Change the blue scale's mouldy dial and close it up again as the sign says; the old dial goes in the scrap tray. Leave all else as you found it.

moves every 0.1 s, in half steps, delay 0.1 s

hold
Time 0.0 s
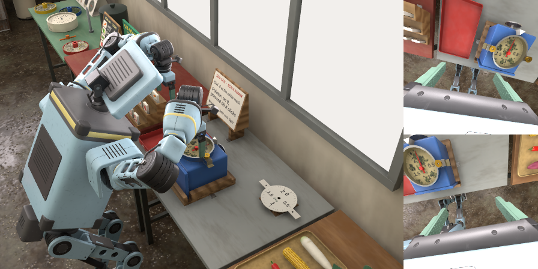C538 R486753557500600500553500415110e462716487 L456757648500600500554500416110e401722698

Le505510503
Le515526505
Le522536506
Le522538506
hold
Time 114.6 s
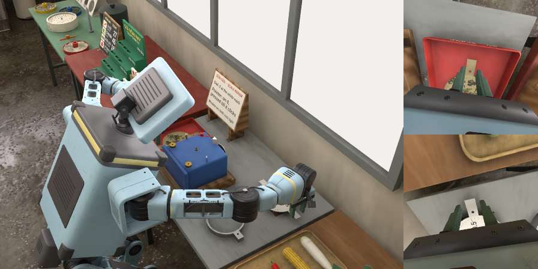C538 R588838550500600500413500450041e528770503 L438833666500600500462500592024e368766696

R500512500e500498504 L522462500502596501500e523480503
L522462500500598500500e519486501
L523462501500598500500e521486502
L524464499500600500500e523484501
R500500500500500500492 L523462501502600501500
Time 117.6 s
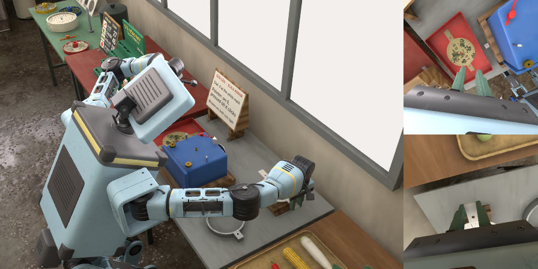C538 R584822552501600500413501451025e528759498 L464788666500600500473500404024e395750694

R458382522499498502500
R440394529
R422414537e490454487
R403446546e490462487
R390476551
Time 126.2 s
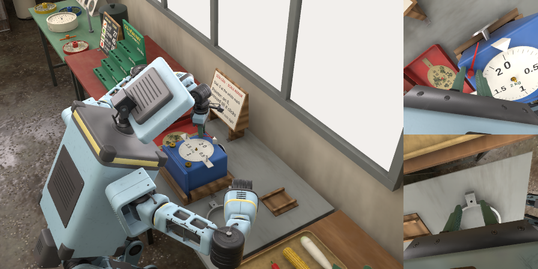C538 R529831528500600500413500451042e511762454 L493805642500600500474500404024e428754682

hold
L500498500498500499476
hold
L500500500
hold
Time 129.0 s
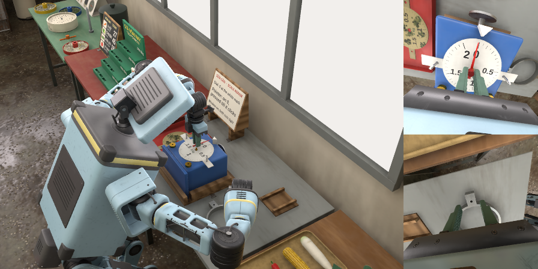C538 R529831528500600500413500451042e511762454 L487800617500600500550500413014e435744674

L498512495
L500514500
L500516500
L500514500
L500508500
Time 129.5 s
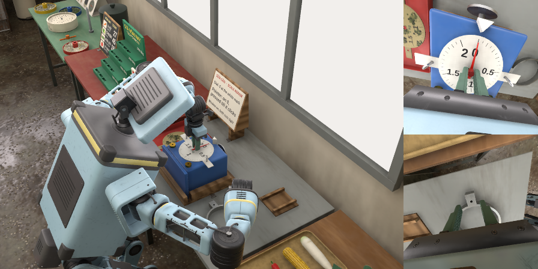C538 R529831528500600500413500451042e511762454 L487803616500600500550500413014e436746674

hold
L500504500
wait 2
L500510500
L500514500
L500518500
L500524500
L500528500
L500530500
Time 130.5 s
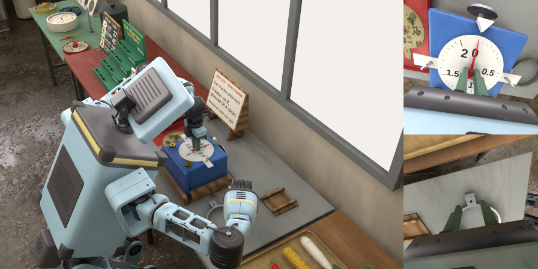C538 R528831528500600500413500451042e511762454 L487804616501600500550500413014e436746674

hold
hold
hold
L500518500
L500512500
L500506500
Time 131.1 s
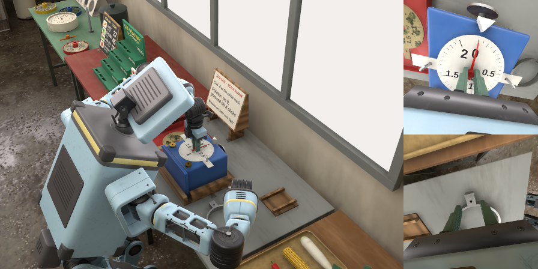C538 R528831528500600500413500451042e511762454 L487805616500600500550500413014e436747674

L500502500
L500500500
L500498500
hold
hold
L500498500500500500516
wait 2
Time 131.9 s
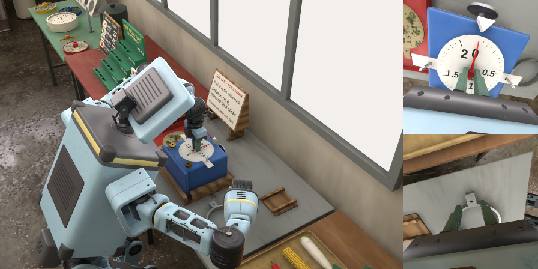C538 R529831528500600500413500451042e511762454 L487804616500600500550500413029e436747674

hold
R500512500 L500490500
R500532500500498500500 L500472500e498478495
R497546501 L496450505500492500506
R500552500 L488436512500476500500
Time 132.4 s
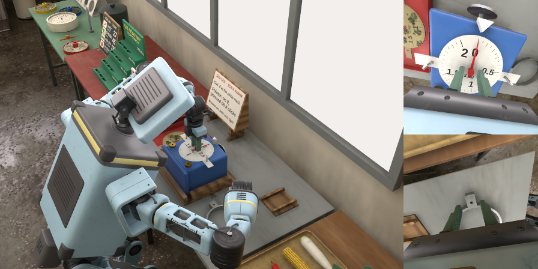C538 R529834528500600500413500450042e512763454 L487802616500600500550500413030e436745673

R500548500 L478444526500452500500
R500538500 L469468537500424500500
R499524502500500500460 L462486545499406502500e449478529
R500510500500500500460 L459492546499402502500e445478529
R500502500500500500466 L461494547500402500500e443482528
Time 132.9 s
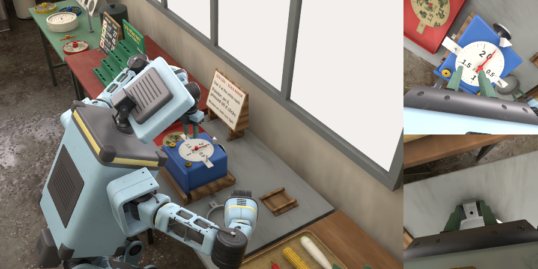C538 R529845528500600500413500450034e513766456 L481790624500600500587500451036e426737678

L461494547500402500500e441486527
L460494548500402500500e440488525
L460492548500402500500e439490522
R500494500 L459492546500402500500e440490518
R500484500 L461492547500402500500
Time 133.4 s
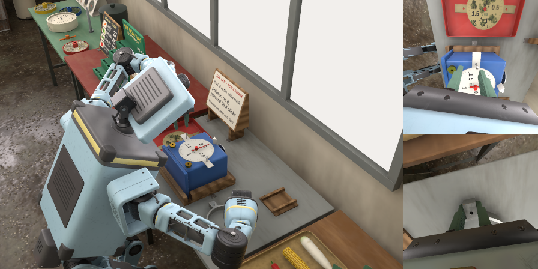C538 R529846528500600500413500450025e513767456 L470789636500600500592500539036e410734685

R500472500 L461494547500402500500e445514523
R500462500 L459494546500400500500
R500466500 L461494547500402500500
R500482500 L462494545500406500500e450524516
L467494536500422500500
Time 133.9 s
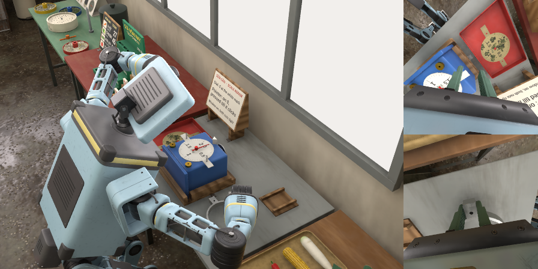C538 R529839528500600500413500450025e512765455 L459787649501600500526500597036e394736690

L478496528500444500500
L487498516501466503500
R500500500 L495500507501484503500
L499500502500496500500
hold
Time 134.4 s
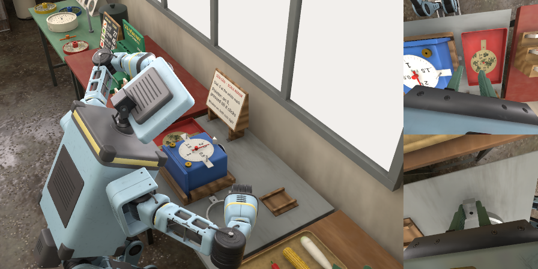C538 R529838528500600500413500450025e512764455 L453786655500600500480500598036e387739692

hold
R498478504
R498452506e499478497
R496418509
R495390513
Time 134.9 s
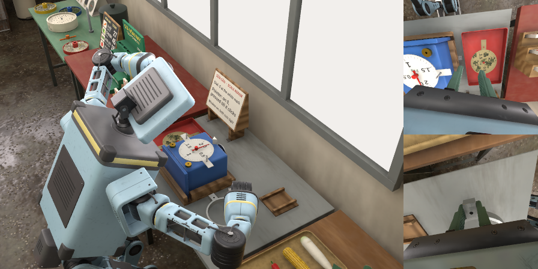C538 R528833529500600500413500450025e512763455 L454786655500600500480500598036e387739692

R494374515
R492372518
R485380535e515452532
R476396557e524442556 L500500500
R462432586e534446579
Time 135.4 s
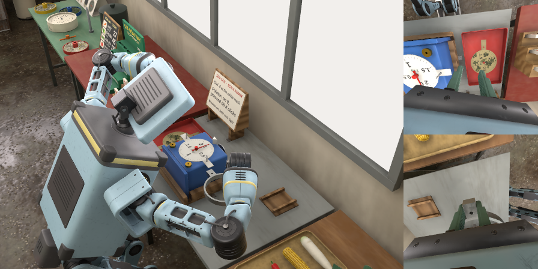C538 R526801534500600500413500450025e513752458 L454786655500600500480500598036e387739692

R453468606e538454601
R449492617e536464615
R447500621e529470623
R447504621e521478626
R448504619e510480626
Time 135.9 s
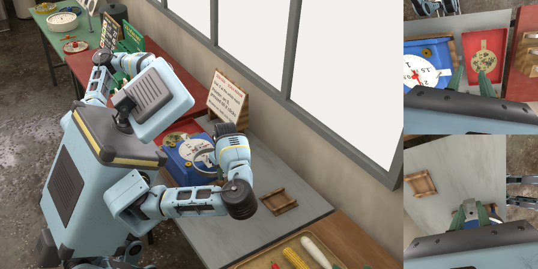C538 R514792562500600499413500450025e522740485 L454786655500600500480500598036e387739692

R449506617e500482626
R451506612
R463504589502500501500
R476502557
R490504528
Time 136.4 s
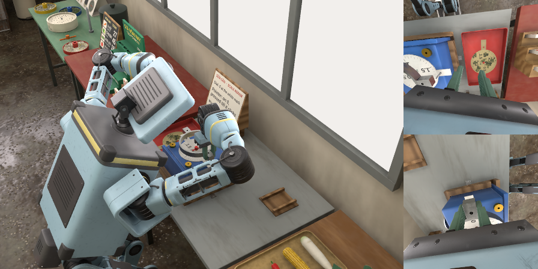C538 R501793592500600499413500450025e522736517 L453786655500600500480500598036e387739692

hold
R502504501
hold
hold
hold
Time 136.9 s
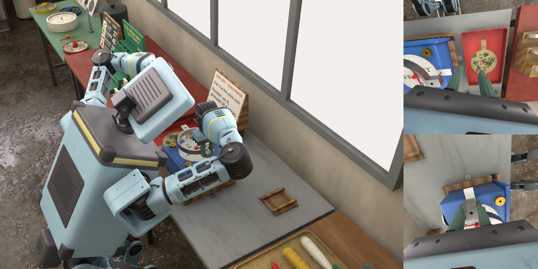C538 R499794595500600500413500450025e521737521 L453786655500600500480500598036e387739692

hold
R500506500
R500512500500502500500
R500514500
R499512502
hold
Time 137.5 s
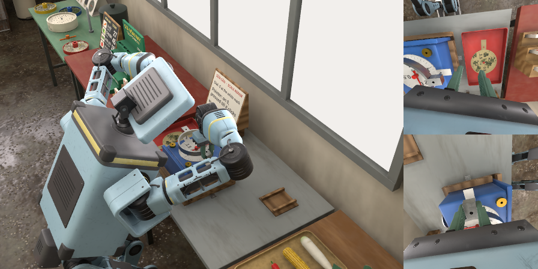C538 R499797595500600500413500451025e522738521 L454786655500600500480500598036e387739692

R500502500
hold
hold
R498500499503500499500
R498502499503500497500
R499502497
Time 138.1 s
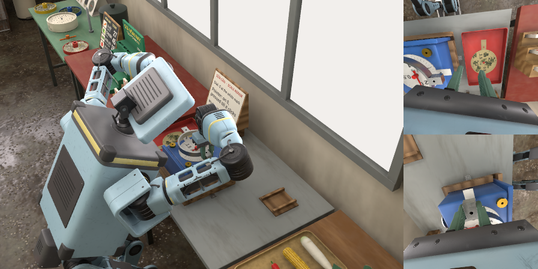C538 R499797595501600501413501451025e522738521 L454786655500600500480500598036e387739692

R499504497501500498500
R498508499
R498510499
R498512499
R498512499
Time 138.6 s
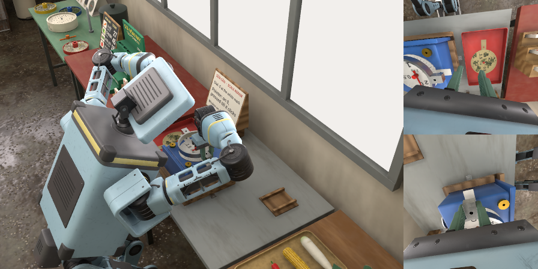C538 R499799595503600502413503451025e522739521 L454786655500600500480500598036e387739692

R498512499
R498512499499500502500
R498512499
R498510499498500504500
R498510499
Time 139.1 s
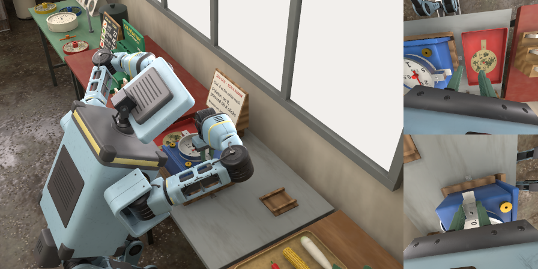C538 R499802595502600501413502451025e522741521 L454786655500600500480500598036e387739692

R500512500
R500510500499500502500
R500506500
hold
hold
R500502500500500500516
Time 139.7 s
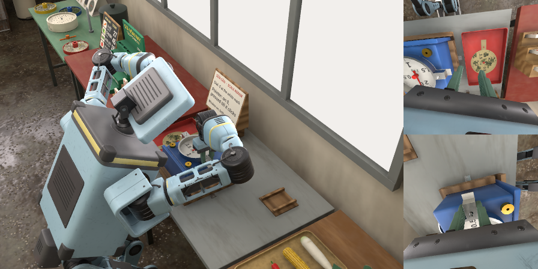C538 R499804595500600501413501451025e523742521 L453786655500600500480500598036e387739692

hold
hold
hold
R500494500
R500478500e494480500
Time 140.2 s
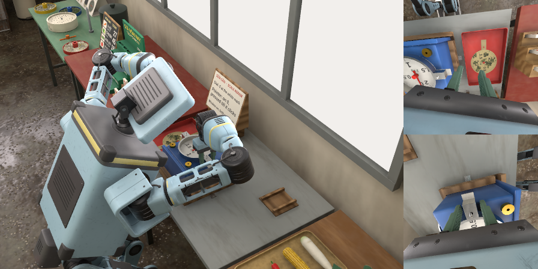C538 R499804595500600501413501451041e523742521 L453786655500600500480500598036e387739692

R498460499500496500494e492474499
R492446499500482500500
R486444496500462500500
R484464496500434500500
R483484495500412500500
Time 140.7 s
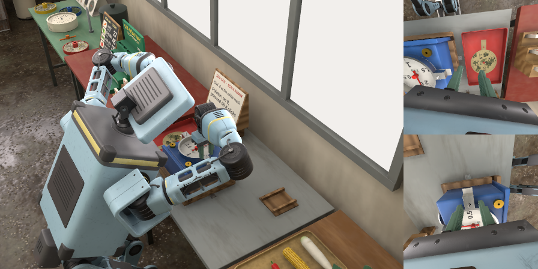C538 R498794595500600501420500439035e521737521 L453786655500600500480500598036e387739692

R478496495500404500500e503510503
R476498494500402500500e501508507
R476500494500404500500e503514508
R476500494502402501500e505518504
R477500493502402501500e504520506
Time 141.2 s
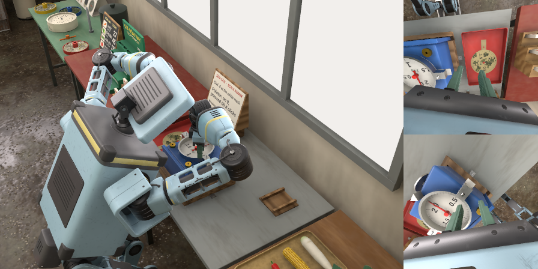C538 R492791593500600500494500400035e522740522 L453786655500600500480500598036e387739692

R477498493503402499500e503518508
R476500494501402498500e502516512
R474500494500402500500e500510511
R474500494500402500500
R476498494502404501500
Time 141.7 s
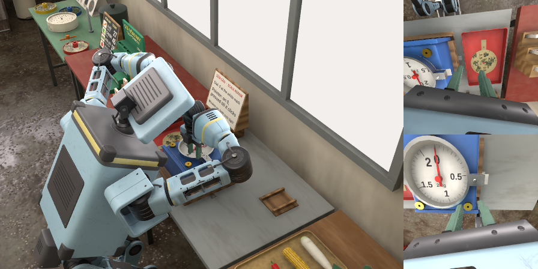C538 R485792592500600500575500434035e523744524 L453786655500600500480500598036e387739692

R478500495502408501500
R481500494500414500500e500512511
R484500496500434500500e498506510
R488500497500458500500e500506506
R494504498500480500500e502506501
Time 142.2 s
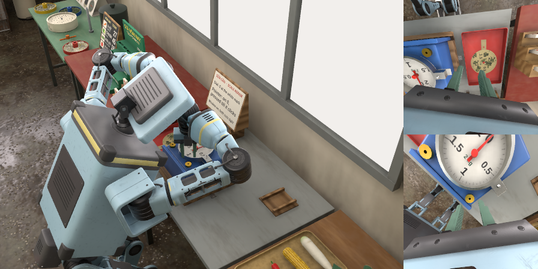C538 R480791590500600500599500511035e523749527 L453786655500600500480500598036e387739692

R498506499
hold
R500504500500500500500
hold
hold
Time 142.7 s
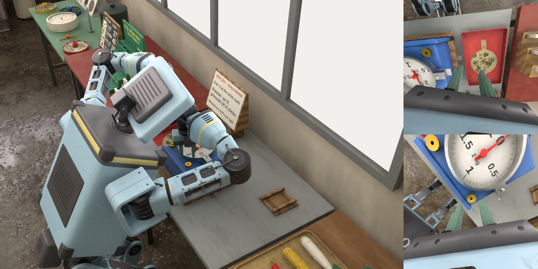C538 R479792590500600500599500516035e523749527 L453786655500600500480500598036e387739692

hold
R502516501
R502532501
R502544501
R501548503
R499540502
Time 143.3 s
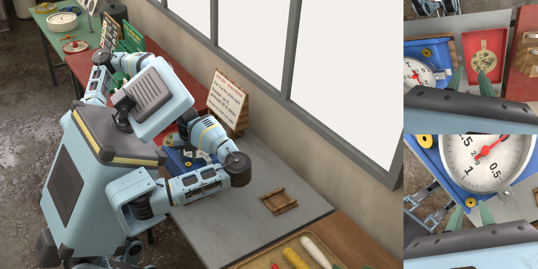C538 R480799590500600500599500516035e524753527 L454786655500600500480500598036e387739692

R500526500
R500512500
hold
hold
R500498500500498500464
hold
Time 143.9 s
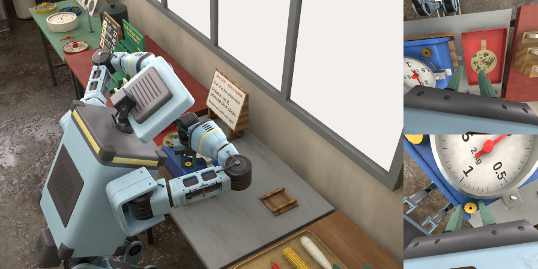C538 R480804591500600500599500516035e524757527 L453786655500600500480500598036e387739692

R500500500
hold
hold
hold
R500480500
R504456502500502500500
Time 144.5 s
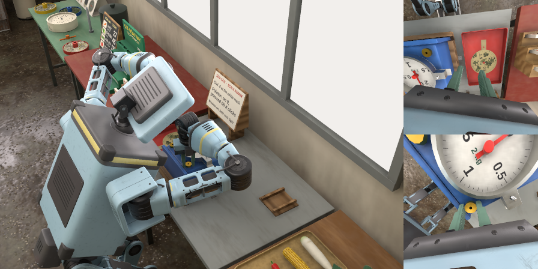C538 R480804591500600500599500517025e524756527 L453786655500600500480500598036e387739692

R520438508500506500500e495460496 Le501500498
R541434517500510500500
R559454525500512500500
R571480532500510500500
R567498530501508498500
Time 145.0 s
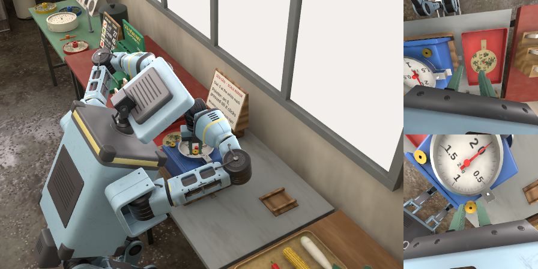C538 R491790596499600500600501509025e523749526 L453786655500600500480500598036e387739692

R554502522501508498500
R530502512
R509504504
hold
R500504500
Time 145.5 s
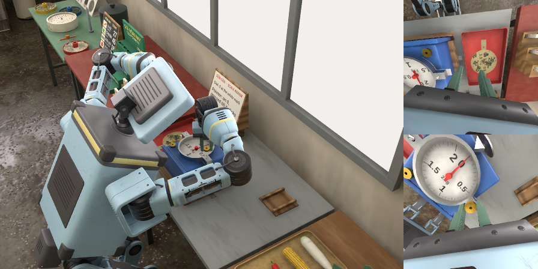C538 R498791599500600500600500505025e523750527 L453786655500600500480500598036e387739692

R500502500
hold
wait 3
R499506491
R500512485
R501516487
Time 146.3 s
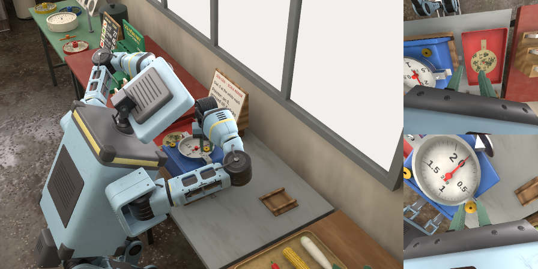C538 R498791598500600500600500505025e524751526 L453786655500600500480500598036e387739692

R500514496
R500514500
R500514500
R500514500
R500514500
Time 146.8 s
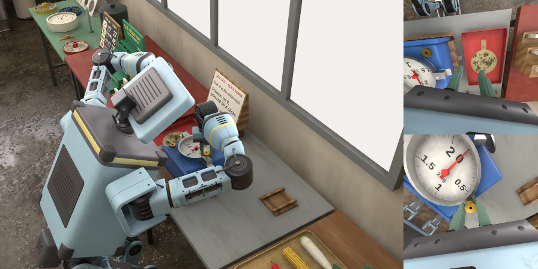C538 R499795596500600500600500506025e525753524 L453786655500600500480500598036e387739692

hold
R500504500
hold
hold
R500504500500548500500e501488498
R500504500499596502500
